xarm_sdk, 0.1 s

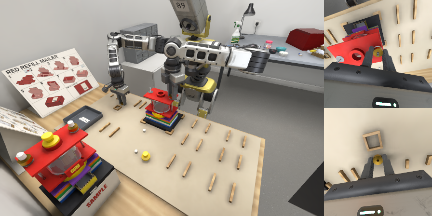R 416 -288 844, 0 0 -100, 1 -100 0, 25. L 421 63 1013, 0 0 -100, 47 88 0, 25. Base. Camera 930 336 1398, -66 -43 -62, -52 85 -3
right.set_servo_cartesian([416.5, -287.7, 843.6, -179.7, 0.2, 0.3])
right.set_gripper_position(191)
left.set_servo_cartesian([420.6, 62.8, 1013.0, -179.8, 0.0, 152.0])
left.set_gripper_position(190)
base.move(0.0, 0.0, 0.0)

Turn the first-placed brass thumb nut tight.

right.set_servo_cartesian([416.6, -287.5, 843.4, -179.8, 0.1, 0.4])
right.set_gripper_position(122)
left.set_servo_cartesian([420.6, 62.8, 1013.0, -179.8, 0.0, 123.5])
left.set_gripper_position(122)
base.move(0.0, 0.1, 0.0)
